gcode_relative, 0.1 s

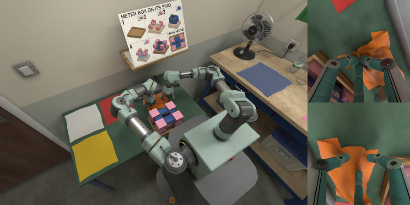R 535 -90 46, 0 4 -100, -83 56 3, 42, tips 0 -31 147, 25 14 147, -24 14 147. L 540 72 61, 9 1 -100, 100 -5 9, 2, tips 0 12 145, 6 -4 143, -7 -4 143. Base. Camera -51 368 993, 51 -29 -81, -50 -87 0

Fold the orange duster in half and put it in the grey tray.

T1 G91 G1 X0.4 Y-1.6 Z5.3 A2.3 B-0.7 C1.1 S79.8
T2 G91 G1 X1.8 Y-0.3 Z9.1 A0.0 B-0.9 C-0.1 S17.2
